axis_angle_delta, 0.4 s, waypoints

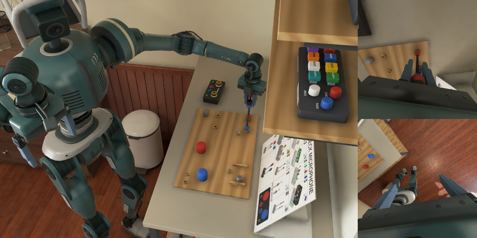R 320 -266 533, 0 0 -100, 0 -100 0, 110. L 443 563 117, 0 0 -100, 100 4 0, 23. Base. Camera 931 -518 1152, -46 55 -69, 80 59 -6

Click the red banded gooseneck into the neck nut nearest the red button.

right position: 0.1 0.1 0.1; rotation: -0.88 0.45 0.11 0.1
left position: -1.4 0.2 3.0; rotation: -0.85 -0.50 -0.17 0.3; gripper: 1.1
base: 0.0 0.0 0.0
